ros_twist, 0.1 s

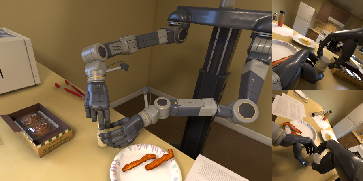R 689 -109 1014, 0 0 -100, 56 83 0, 34, tips 15 22 124, 24 70 126, 6 71 126, -10 40 66, -22 39 59. L 686 -103 970, 56 -74 -38, -82 -56 -11, 36, tips 15 -21 124, 21 -73 125, 4 -72 125, -12 -66 122, -28 -68 109. Camera 964 262 1380, -68 -57 -46, -67 74 6

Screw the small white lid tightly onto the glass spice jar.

right_twist: {linear: {x: 0.000, y: 0.000, z: 0.000}, angular: {x: -0.01, y: 0.00, z: -0.18}}
right_gripper: {position: 0.017}
right_thumb: {thumb_x: -0.009, thumb_y: -0.015, thumb_z: 0.008}
right_index: {index_x: 0.000, index_y: 0.000, index_z: 0.000}
right_middle: {middle_x: 0.000, middle_y: 0.000, middle_z: 0.000}
right_ring: {ring_x: 0.000, ring_y: 0.000, ring_z: 0.000}
right_little: {little_x: 0.000, little_y: 0.000, little_z: 0.000}
left_twist: {linear: {x: 0.000, y: 0.000, z: 0.000}, angular: {x: 0.00, y: 0.00, z: 0.00}}
left_gripper: {position: 0.021}
left_thumb: {thumb_x: 0.000, thumb_y: 0.000, thumb_z: 0.000}
left_index: {index_x: 0.000, index_y: 0.000, index_z: 0.000}
left_middle: {middle_x: 0.000, middle_y: 0.000, middle_z: 0.000}
left_ring: {ring_x: 0.000, ring_y: 0.000, ring_z: 0.000}
left_little: {little_x: 0.000, little_y: 0.000, little_z: 0.000}
